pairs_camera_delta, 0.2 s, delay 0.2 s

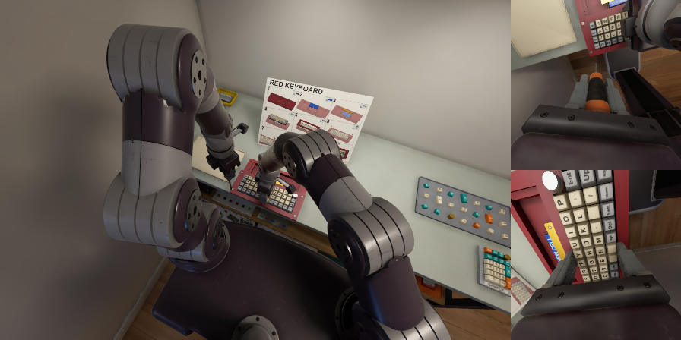R 47 85 895, 1 50 87, -42 79 -45, 74. L -90 5 734, 0 50 87, 64 66 -38, 30. Base. Head 24 60. Camera 1755, 0 -50 -87

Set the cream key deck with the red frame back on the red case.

R: position x=+16 y=-30 z=+18 grip=-10 | L: position x=+0 y=+0 z=+0 grip=-30 | base forward=+0 left=+0 turn_left=+0.0
